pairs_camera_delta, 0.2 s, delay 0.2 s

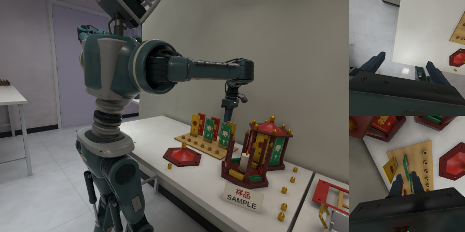R 301 21 1037, -9 95 29, -69 15 -71, 26. L -267 -297 1261, -8 96 27, 71 25 -66, 110. Base. Camera 463, 9 -96 -27

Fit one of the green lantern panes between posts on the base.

R: position x=+0 y=+27 z=+9 rotation rx=-1.0 ry=-0.6 rz=+0.0 | L: position x=+0 y=+0 z=+0 | base forward=+0 left=+0 turn_left=+0.0
